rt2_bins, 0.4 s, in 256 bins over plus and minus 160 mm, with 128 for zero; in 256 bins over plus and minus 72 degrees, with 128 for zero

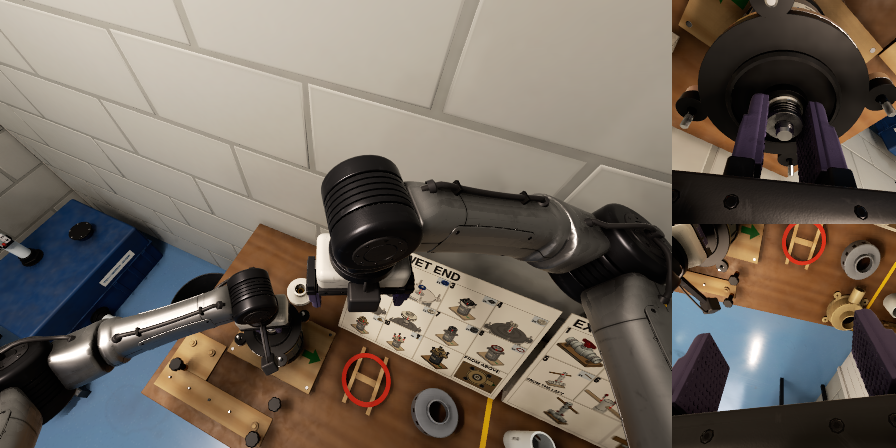R 378 -31 490, 0 0 -100, 0 -100 0, 94. L 418 138 196, 1 0 -100, -7 100 0, 25. Base. Camera 230 -1 876, 54 -1 -84, -2 -100 0

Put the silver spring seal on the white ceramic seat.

0 128 128 128 128 128 128 0 128 128 128 128 128 128 156 128 128 128
